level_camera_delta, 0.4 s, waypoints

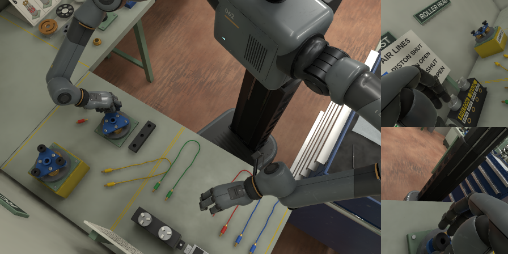R -332 1076 549, 0 100 -1, 97 0 24, 35, tips 17 21 123, 26 73 124, 6 73 124, -13 41 67. L 57 953 168, -34 93 -16, 90 37 22, 36, tips 17 -21 124, 26 -73 125, 6 -73 125, -13 -40 67. Camera 2023, -1 92 40, 100 1 0

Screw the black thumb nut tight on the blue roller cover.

R498500499501410501490t500507500i499494500m500492500r500500500 L500500500500500500499t500500500i500500500m500500500r500500500
